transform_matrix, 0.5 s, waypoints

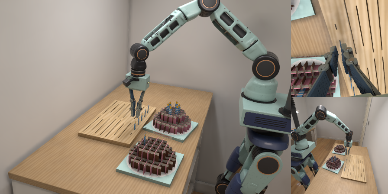R 553 147 112, 1 -1 -100, 100 -4 1, 10. Base. Camera 212 1281 669, 24 -90 -37, -96 -28 6
matrix: 0.038 0.999 0.009 0.553 0.999 -0.038 -0.008 0.147 -0.007 0.009 -1.000 0.112; gripper: 0.010
base: 0.000 0.000 0.000

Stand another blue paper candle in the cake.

matrix: 0.024 1.000 0.013 0.555 1.000 -0.024 0.000 0.145 0.000 0.013 -1.000 0.072
